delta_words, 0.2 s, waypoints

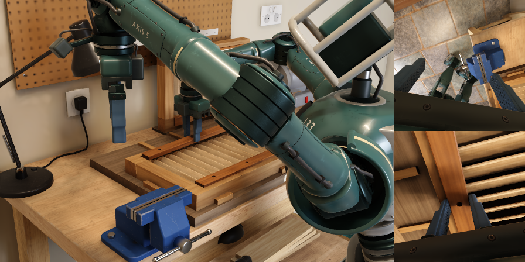R -5 526 1339, 2 100 2, 70 0 -72, 33. L -130 274 751, 0 100 0, -20 0 98, 110. Base. Camera 621, 1 36 93, 100 -2 0

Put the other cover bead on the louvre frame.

R left 4 down 2 near 3 tipaway 0 close 33 L right 0 B500500500
